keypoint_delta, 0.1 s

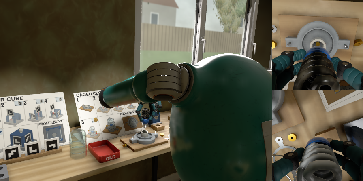R 140 374 1281, 0 100 -2, -25 2 97, 37, tips 0 -27 145, 12 27 146, -12 27 146. L 62 367 1109, -1 100 1, -84 -1 -54, 37, tips 0 28 145, 12 -25 146, -12 -27 146. Base. Camera 512, 0 19 98, 100 -3 0

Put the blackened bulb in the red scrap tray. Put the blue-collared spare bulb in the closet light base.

R500500500497500514504500486t500515496i500488497m500487497 L500490500512500508487500492t500483494i500511497m500513496 B500500500
